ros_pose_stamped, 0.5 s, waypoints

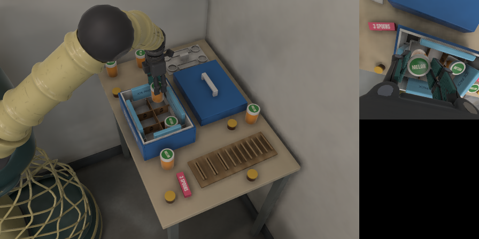R 680 -86 160, 1 0 -100, -10 -99 0, 51. Base. Camera 278 -939 1161, 31 52 -79, 86 -51 0
pose: {position: {x: 0.6804, y: -0.0858, z: 0.1596}, orientation: {x: 0.999, y: -0.052, z: 0.003, w: 0.000}}
gripper: {position: 0.0508}
base: {forward: 0.0000, left: 0.0000, turn_left: 0.000}

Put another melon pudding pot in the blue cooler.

pose: {position: {x: 0.6807, y: -0.0840, z: 0.1380}, orientation: {x: 0.998, y: -0.056, z: 0.003, w: -0.001}}
gripper: {position: 0.0410}
base: {forward: 0.0005, left: 0.0000, turn_left: 0.000}
